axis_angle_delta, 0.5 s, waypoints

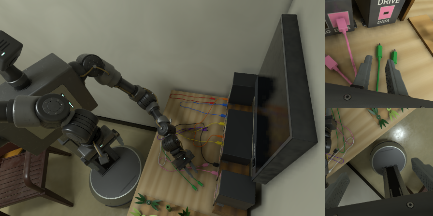R 454 40 468, 0 0 -100, 1 -100 0, 110. L 658 278 58, 76 -9 -64, -12 -99 0, 25. Base. Camera 835 32 1084, -47 37 -80, 74 66 -13

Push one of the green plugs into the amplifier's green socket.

right position: 0.0 0.0 0.0
left position: 4.6 -0.9 -4.2; rotation: 0.02 0.00 1.00 6.5
base: 0.0 0.0 0.0
